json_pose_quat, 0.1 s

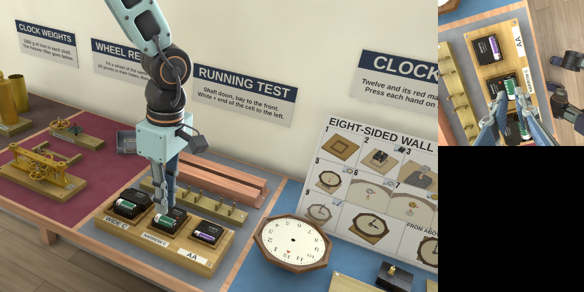R 449 -36 104, 1 -1 -100, -89 -46 0, 15. Camera 163 -526 575, 55 66 -51, 80 -60 9
{"arm": {"position": [0.449, -0.036, 0.104], "rotation": [0.001, 0.855, -0.519, 0.004], "gripper": 0.015}}

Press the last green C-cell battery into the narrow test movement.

{"arm": {"position": [0.451, -0.033, 0.145], "rotation": [0.003, 0.855, -0.519, 0.000], "gripper": 0.055}}
